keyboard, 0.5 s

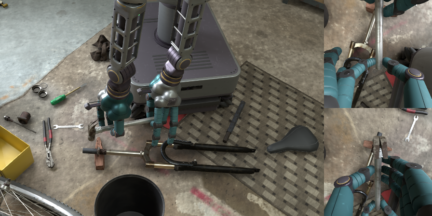R -126 1191 894, -13 99 5, -37 -10 92, 14, tips 0 -23 231, 37 20 235, 0 20 235, -37 20 234. L 42 1210 959, -24 97 -9, -37 0 93, 15, tips 0 27 231, 37 -125 232, 0 -17 233, -37 -125 232. Camera 1402, 5 76 65, 100 -7 0

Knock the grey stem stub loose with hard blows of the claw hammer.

R> z6 thumb 0 -16 6 index 0 16 5 middle 0 12 3 ring 0 11 2 L> x15
